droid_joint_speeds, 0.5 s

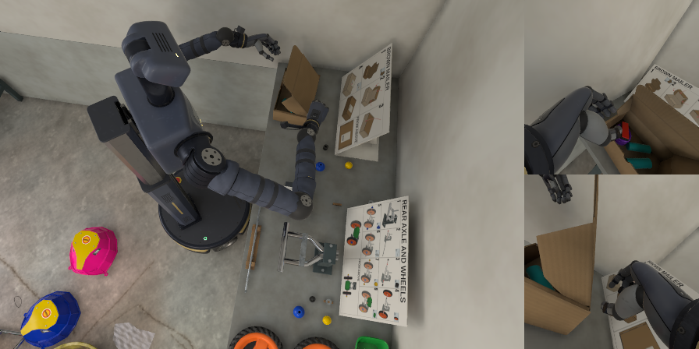R joints 56 43 -84 96 -5 -17 70, 610 -68 121, 45 31 -84, 62 56 54, 18, tips 15 24 125, 15 69 125, 6 44 75, -10 41 66, -22 40 59. L joints 5 38 -6 114 46 -43 63, 562 217 201, 36 -77 -52, -92 -40 -4, 28, tips 16 -25 124, 21 -68 125, 4 -68 125, -13 -69 122, -27 -71 109. Torso joints 715. Base. Camera 40 -637 1386, 17 31 -94, 88 -48 0

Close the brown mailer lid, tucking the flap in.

[0.36, -0.51, -0.52, -1.01, 0.47, 0.90, 0.22, 0.82, 0.000, 0.000, 0.000, 0.000, 0.000, 0.000, 0.000, 0.000, 0.000, 0.000, 0.000, 0.000, 0.000, 0.000, 0.000, 0.39, 0.36, -0.40, 0.36, 0.04, -0.06, -0.73, 0.70, 0.000, 0.000, 0.000, 0.000, 0.000, 0.000, 0.000, 0.000, 0.000, 0.000, 0.000, 0.000, 0.000, 0.000, 0.000, 0.000, 0.000, 0.000, 0.000]
